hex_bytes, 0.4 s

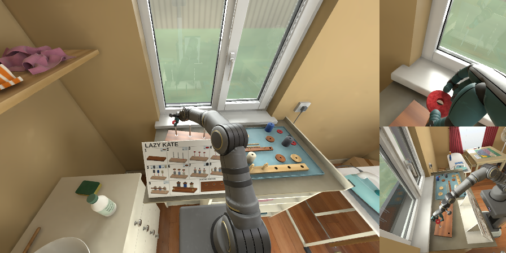R -99 563 622, -45 89 0, -1 -1 100, 21, tips 14 16 91, 14 62 92, 5 37 56. Base. Camera 716, 0 69 72, 100 0 0

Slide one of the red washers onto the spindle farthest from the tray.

7D680085980580A801EC4800800800800800800800800800800800800
